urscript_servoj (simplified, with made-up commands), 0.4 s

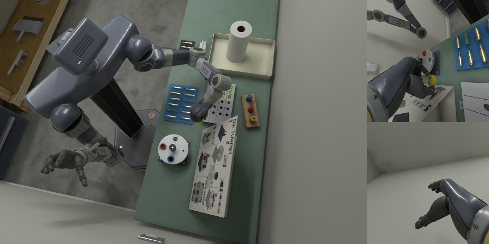R joints 8 29 12 141 1 -12 6, 351 -303 557, 82 -26 50, -52 -1 85, 96, tips 15 -12 123, 21 106 124, 4 106 125, -13 107 122, -28 104 102. L joints 58 64 -60 93 104 -101 -90, 434 203 144, 28 -20 -94, 49 87 -4, 18, tips 14 -23 124, 16 -69 126, 6 -44 67, -10 -41 59, -22 -40 54. Torso joints 574. Base. Camera 700 -117 1271, -26 21 -94, 75 66 -6
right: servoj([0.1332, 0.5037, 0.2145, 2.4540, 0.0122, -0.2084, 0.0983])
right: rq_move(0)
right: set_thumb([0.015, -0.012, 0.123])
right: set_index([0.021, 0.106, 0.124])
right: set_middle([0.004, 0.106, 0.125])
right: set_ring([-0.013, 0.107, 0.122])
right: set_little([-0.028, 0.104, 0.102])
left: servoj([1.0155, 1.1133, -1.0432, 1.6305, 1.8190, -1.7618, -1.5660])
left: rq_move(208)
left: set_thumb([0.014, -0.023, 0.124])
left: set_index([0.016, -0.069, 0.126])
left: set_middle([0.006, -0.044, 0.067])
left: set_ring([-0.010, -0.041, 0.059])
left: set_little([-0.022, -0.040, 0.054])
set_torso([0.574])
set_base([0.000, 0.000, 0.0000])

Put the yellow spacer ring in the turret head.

right: servoj([0.1346, 0.5006, 0.2141, 2.4550, 0.0137, -0.2061, 0.0987])
left: servoj([0.8195, 1.0763, -1.1162, 1.7175, 1.8037, -1.6914, -1.5361])
left: rq_move(249)
left: set_thumb([0.015, -0.027, 0.124])
left: set_index([0.016, -0.064, 0.124])
left: set_ring([-0.010, -0.041, 0.060])
left: set_little([-0.021, -0.041, 0.055])
